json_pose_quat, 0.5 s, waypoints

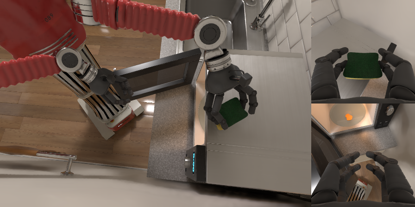R 514 102 251, 53 34 -78, 53 -85 0, 14, tips 18 -15 146, 18 15 146, -18 15 147, -18 -14 146. L 818 294 385, 76 -15 -63, -19 -98 0, 71, tips 18 44 147, 18 -44 147, -18 -45 146, -18 44 147. Camera 792 59 867, -28 17 -94, 63 77 -4
{"right": {"position": [0.514, 0.102, 0.251], "rotation": [0.093, -0.905, -0.261, -0.322], "gripper": 0.014, "thumb": [0.018, -0.015, 0.146], "index": [0.018, 0.015, 0.146], "middle": [-0.018, 0.015, 0.147], "ring": [-0.018, -0.014, 0.146]}, "left": {"position": [0.818, 0.294, 0.385], "rotation": [0.042, 0.899, -0.084, 0.429], "gripper": 0.071, "thumb": [0.018, 0.044, 0.147], "index": [0.018, -0.044, 0.147], "middle": [-0.018, -0.045, 0.146], "ring": [-0.018, 0.044, 0.147]}}

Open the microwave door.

{"right": {"position": [0.426, 0.127, 0.251], "rotation": [0.124, -0.872, -0.284, -0.378], "thumb": [0.018, -0.015, 0.147], "index": [0.018, 0.015, 0.147], "middle": [-0.018, 0.016, 0.146], "ring": [-0.018, -0.015, 0.147]}, "left": {"rotation": [0.037, 0.898, -0.086, 0.429], "gripper": 0.072, "middle": [-0.018, -0.038, 0.146], "ring": [-0.018, 0.038, 0.146]}}
